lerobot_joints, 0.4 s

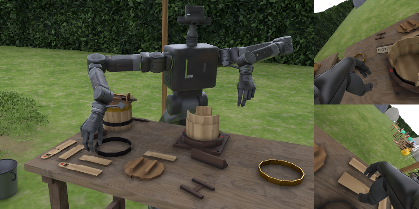R joints 78 98 -93 97 56 -49 60, 374 -641 78, 0 0 -100, 71 -70 0, 54, tips 15 12 124, 24 81 126, 6 81 126, -10 40 66, -21 39 59. L joints 114 42 -107 126 68 -56 69, 418 59 206, -1 -9 -100, -90 44 -3, 21, tips 15 -29 125, 24 -65 125, 6 -65 126, -10 -40 66, -21 -39 60. Torso joints 280. Base. Camera 1555 -808 638, -89 34 -31, 36 93 0
{"right_j1.pos": 78.3, "right_j2.pos": 97.7, "right_j3.pos": -92.7, "right_j4.pos": 96.7, "right_j5.pos": 56.4, "right_j6.pos": -49.5, "right_j7.pos": 60.5, "right_grip.pos": 56, "right_thumb_x.pos": 14.7, "right_thumb_y.pos": 12.2, "right_thumb_z.pos": 124.5, "right_index_x.pos": 24.1, "right_index_y.pos": 81.3, "right_index_z.pos": 125.6, "right_middle_x.pos": 6.3, "right_middle_y.pos": 81.4, "right_middle_z.pos": 125.7, "right_ring_x.pos": -9.9, "right_ring_y.pos": 40.0, "right_ring_z.pos": 65.7, "right_little_x.pos": -21.3, "right_little_y.pos": 39.1, "right_little_z.pos": 59.1, "left_j1.pos": 114.5, "left_j2.pos": 42.3, "left_j3.pos": -106.6, "left_j4.pos": 125.9, "left_j5.pos": 68.1, "left_j6.pos": -55.9, "left_j7.pos": 68.9, "left_grip.pos": 22, "left_thumb_x.pos": 14.8, "left_thumb_y.pos": -28.8, "left_thumb_z.pos": 124.7, "left_index_x.pos": 23.9, "left_index_y.pos": -64.9, "left_index_z.pos": 125.3, "left_middle_x.pos": 6.2, "left_middle_y.pos": -65.1, "left_middle_z.pos": 125.5, "left_ring_x.pos": -9.7, "left_ring_y.pos": -40.1, "left_ring_z.pos": 66.0, "left_little_x.pos": -21.4, "left_little_y.pos": -39.3, "left_little_z.pos": 59.6, "t1.pos": 279.7, "forward.pos": 0.0, "left.pos": 0.0, "turn_left.pos": 0.0}

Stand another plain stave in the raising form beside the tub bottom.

{"right_j1.pos": 76.7, "right_j2.pos": 96.3, "right_j3.pos": -94.4, "right_j4.pos": 94.9, "right_j5.pos": 55.0, "right_j6.pos": -46.4, "right_j7.pos": 62.5, "right_grip.pos": 56, "right_thumb_x.pos": 14.6, "right_thumb_y.pos": 12.3, "right_thumb_z.pos": 124.5, "right_index_x.pos": 24.0, "right_index_y.pos": 80.8, "right_index_z.pos": 125.6, "right_middle_x.pos": 6.2, "right_middle_y.pos": 80.7, "right_middle_z.pos": 125.7, "right_ring_x.pos": -10.0, "right_ring_y.pos": 40.3, "right_ring_z.pos": 64.9, "right_little_x.pos": -21.2, "right_little_y.pos": 38.9, "right_little_z.pos": 58.6, "left_j1.pos": 114.5, "left_j2.pos": 42.2, "left_j3.pos": -106.6, "left_j4.pos": 125.9, "left_j5.pos": 68.1, "left_j6.pos": -55.9, "left_j7.pos": 68.9, "left_grip.pos": 22, "left_thumb_x.pos": 14.8, "left_thumb_y.pos": -29.0, "left_thumb_z.pos": 124.8, "left_index_x.pos": 23.9, "left_index_y.pos": -64.6, "left_index_z.pos": 125.2, "left_middle_x.pos": 6.1, "left_middle_y.pos": -65.2, "left_middle_z.pos": 125.5, "left_ring_x.pos": -9.7, "left_ring_y.pos": -40.1, "left_ring_z.pos": 66.2, "left_little_x.pos": -21.3, "left_little_y.pos": -39.0, "left_little_z.pos": 59.3, "t1.pos": 279.7, "forward.pos": 0.0, "left.pos": 0.2, "turn_left.pos": 0.0}
